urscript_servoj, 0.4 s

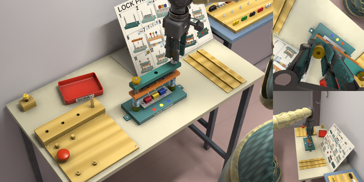R joints 117 54 66 110 104 83 -147, 695 -266 201, 0 1 -100, -33 94 1, 25. Torso joints 577. Base. Camera -97 509 1117, 56 -43 -71, -61 -79 0
servoj([2.0388, 0.9413, 1.1515, 1.9236, 1.8186, 1.4446, -2.5653])
rq_move(198)
set_torso([0.577])
set_base([0.000, 0.000, 0.0000])

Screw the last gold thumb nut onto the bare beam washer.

servoj([2.0217, 0.9383, 1.1601, 1.9292, 1.7995, 1.4481, -2.5526])
rq_move(213)
set_base([0.000, 0.000, -0.0001])
